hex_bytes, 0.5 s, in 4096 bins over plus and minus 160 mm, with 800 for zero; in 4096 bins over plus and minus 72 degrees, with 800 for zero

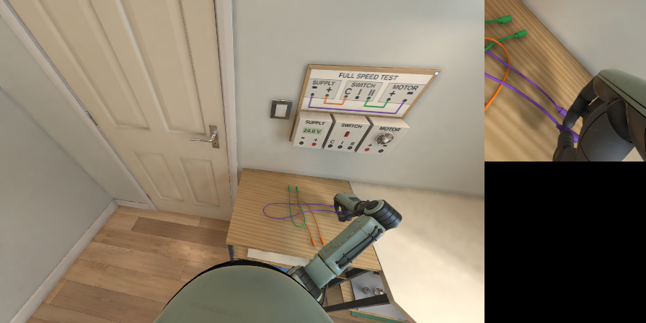R 446 699 364, 10 100 -1, 8 0 100, 0, tips 22 45 128, 24 69 130, 8 53 77, -14 51 68. Base. Camera 725, 0 70 71, 100 0 0

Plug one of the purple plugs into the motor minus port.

65F8573EE88F48382DFF8800800800800800800800800800800800800800800800
